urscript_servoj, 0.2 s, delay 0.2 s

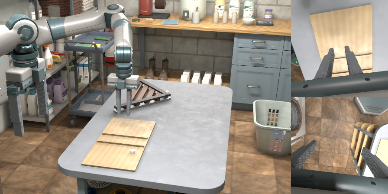R joints 120 70 -92 110 -71 110 -137, 477 -440 324, 0 0 -100, 0 100 0, 128. L joints 103 35 -111 110 96 -74 -17, 565 162 95, -1 0 -100, 100 2 -1, 30. Torso joints 737. Base. Camera 1019 -1348 815, -21 90 -38, 97 23 1
servoj([2.0914, 1.2230, -1.6143, 1.9260, -1.2387, 1.9198, -2.3827]) # right
rq_move(0) # right
servoj([1.8032, 0.6123, -1.9390, 1.9171, 1.6764, -1.2932, -0.2968]) # left
rq_move(195) # left
set_torso([0.737])
set_base([0.000, 0.000, 0.0000])

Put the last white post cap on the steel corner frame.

servoj([2.0917, 1.2231, -1.6139, 1.9262, -1.2374, 1.9199, -2.3822]) # right
servoj([1.7592, 0.3487, -1.8921, 1.6529, 1.7244, -1.3001, -0.2955]) # left
rq_move(180) # left
set_base([0.000, 0.000, -0.0006])
